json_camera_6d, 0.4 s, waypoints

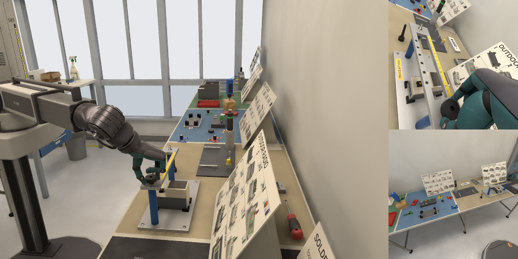R -125 143 847, 3 94 34, 83 -21 51, 12, tips 16 25 121, 15 67 123, 6 36 84, -9 31 76, -18 32 68. Base. Camera 587, -3 -94 -34
{"arm": {"position": [-0.125, 0.143, 0.847], "rotation": [-0.553, -0.272, 0.787, 0.833, -0.211, 0.512], "gripper": 0.012, "thumb": [0.016, 0.025, 0.121], "index": [0.015, 0.067, 0.123], "middle": [0.006, 0.036, 0.084], "ring": [-0.009, 0.031, 0.076], "little": [-0.018, 0.032, 0.068]}, "base": [0.000, 0.000, 0.000]}

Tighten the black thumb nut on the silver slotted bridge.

{"arm": {"position": [-0.126, 0.143, 0.847], "rotation": [0.190, -0.337, 0.922, 0.982, 0.045, -0.185], "gripper": 0.000, "thumb": [0.017, 0.038, 0.118], "index": [0.017, 0.054, 0.121], "middle": [0.006, 0.033, 0.078], "ring": [-0.008, 0.030, 0.071], "little": [-0.016, 0.030, 0.062]}, "base": [0.000, 0.000, 0.000]}
